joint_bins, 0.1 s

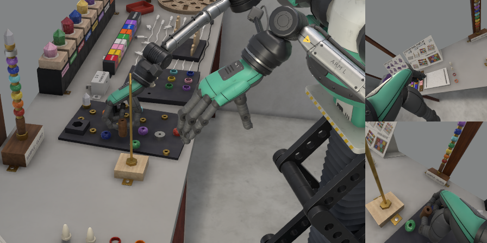R joints 48 64 -69 97 54 -32 53, 529 -247 848, 3 36 -93, 100 -6 1, 9, tips 18 30 107, 18 62 108, 7 44 69, -10 41 61, -21 40 55. L joints 88 74 -58 127 76 -89 49, 432 250 1174, 0 0 -100, -100 0 0, 96, tips 15 12 123, 21 -106 124, 4 -106 125, -13 -107 122, -28 -104 102. Torso joints 312. Base. Camera 712 1075 1751, -21 -81 -55, -97 23 4

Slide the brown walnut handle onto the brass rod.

132 130 132 136 130 118 130 0 128 128 128 128 128 128 128 128 127 128 129 127 128 128 128 128 128 128 128 128 128 128 255 128 128 128 128 128 128 128 128 128 128 128 128 128 128 128 128 128 128 128
